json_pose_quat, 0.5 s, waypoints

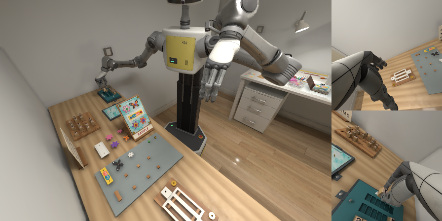R 386 -625 112, 0 0 -100, 95 -31 -1, 4, tips 16 36 134, 17 64 136, 7 48 68, -11 47 60. L 593 356 474, 0 0 -100, -100 0 0, 104, tips 9 10 133, 25 -112 135, 7 -113 135, -11 -113 131. Base. Camera 1015 451 712, -65 -43 -63, -52 85 -4
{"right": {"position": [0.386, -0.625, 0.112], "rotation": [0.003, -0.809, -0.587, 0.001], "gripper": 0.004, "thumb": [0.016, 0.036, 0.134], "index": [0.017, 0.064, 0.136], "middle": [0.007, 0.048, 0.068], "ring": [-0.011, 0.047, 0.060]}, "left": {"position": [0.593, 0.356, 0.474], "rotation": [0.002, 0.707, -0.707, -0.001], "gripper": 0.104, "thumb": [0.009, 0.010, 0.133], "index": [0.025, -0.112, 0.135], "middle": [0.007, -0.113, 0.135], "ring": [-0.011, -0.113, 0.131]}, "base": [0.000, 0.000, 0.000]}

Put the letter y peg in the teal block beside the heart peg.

{"right": {"position": [0.327, -0.671, 0.083], "rotation": [0.003, -0.810, -0.587, 0.003], "gripper": 0.000, "thumb": [0.017, 0.047, 0.131], "index": [0.019, 0.053, 0.132]}, "left": {"rotation": [0.001, 0.707, -0.707, 0.000]}}
